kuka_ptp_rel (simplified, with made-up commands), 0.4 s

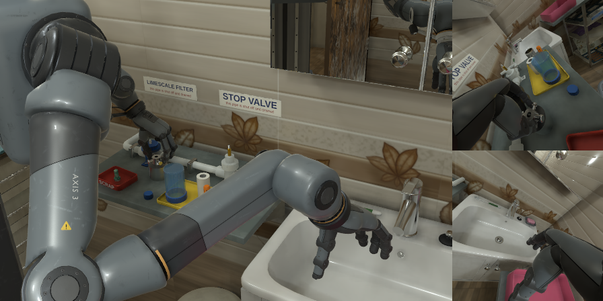R joints -32 35 15 131 38 -63 4, 389 -425 216, 0 1 -100, 100 0 0, 96, tips 17 -13 122, 29 106 123, 6 107 125, -18 107 121. L joints 32 83 -79 106 111 -12 -52, 422 337 67, 1 0 -100, -62 79 0, 29, tips 17 -24 123, 26 -69 124, 6 -69 125, -14 -42 57. Torso joints 910. Base. Camera -158 -917 819, 48 74 -48, 82 -57 -5

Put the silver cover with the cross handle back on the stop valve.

L: PTP_REL {A1 -0.08, A2 -0.68, A3 -0.05, A4 -0.62, A5 -0.27, A6 0.07, A7 0.09}
L: GRIP(13.8)
